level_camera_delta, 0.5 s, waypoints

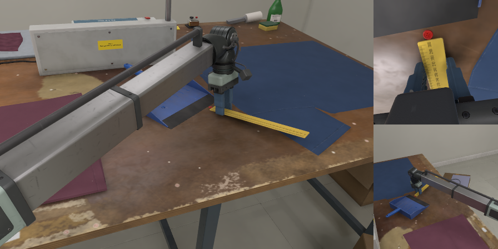R 149 503 820, 13 99 -11, 64 0 77, 33. Camera 522, 4 57 82, 100 -6 0

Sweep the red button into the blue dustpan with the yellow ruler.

R492494506500500500467
